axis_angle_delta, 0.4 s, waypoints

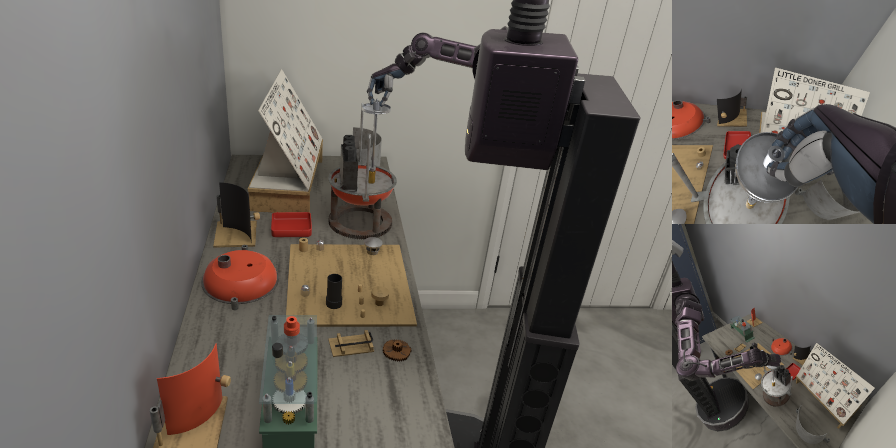R 369 -493 406, 11 36 -93, 96 -28 1, 12, tips 13 25 104, 20 50 105, 6 48 105, -9 36 47, -18 35 43. Base. Camera 170 1115 983, 16 -84 -52, -98 -20 3

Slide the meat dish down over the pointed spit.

position: 0.0 0.1 -12.3; rotation: -0.99 0.12 0.10 1.0; gripper: 0.0; thumb: 0.2 1.1 -0.3; index: -0.1 -0.8 -0.3; middle: -0.1 -0.4 -0.2; ring: 0.0 0.0 0.0; little: 0.0 0.0 0.0
base: 0.0 0.0 0.0
